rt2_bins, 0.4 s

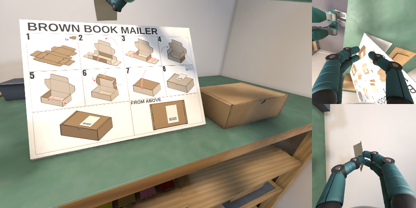R 695 -55 1206, 90 42 -7, 7 3 100, 0, tips 0 -7 144, 12 5 146, -12 4 146. L 443 159 1064, 4 -17 -99, 97 26 -1, 20, tips 0 19 146, 12 -18 147, -12 -18 147. Base. Head -20 25. Camera 195 -30 1060, 85 -31 -42, -34 -94 0

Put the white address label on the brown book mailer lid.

0 128 128 128 128 128 128 255 128 128 128 128 128 128 128 128 128 128 128 128 128 128 128 214 128 128 128 128 128 128 128 128 128 121 73 116 128 128
